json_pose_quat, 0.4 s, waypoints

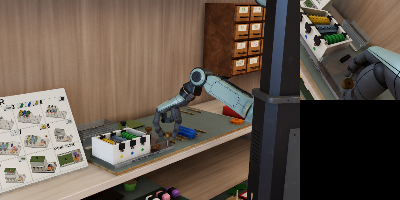R 342 275 75, 0 0 -100, 56 83 0, 31, tips 19 31 149, 31 81 150, 8 81 150, -13 49 80. Base. Camera -1117 628 579, 95 -18 -24, -19 -98 1
{"arm": {"position": [0.342, 0.275, 0.075], "rotation": [0.001, 0.295, 0.956, 0.000], "gripper": 0.031, "thumb": [0.019, 0.031, 0.149], "index": [0.031, 0.081, 0.150], "middle": [0.008, 0.081, 0.150], "ring": [-0.013, 0.049, 0.080]}, "base": [0.000, 0.000, 0.000]}

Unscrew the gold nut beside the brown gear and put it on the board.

{"arm": {"position": [0.342, 0.275, 0.079], "gripper": 0.020, "thumb": [0.019, 0.034, 0.149], "index": [0.031, 0.073, 0.150], "middle": [0.008, 0.074, 0.150], "ring": [-0.013, 0.049, 0.079]}, "base": [-0.001, 0.000, 0.000]}
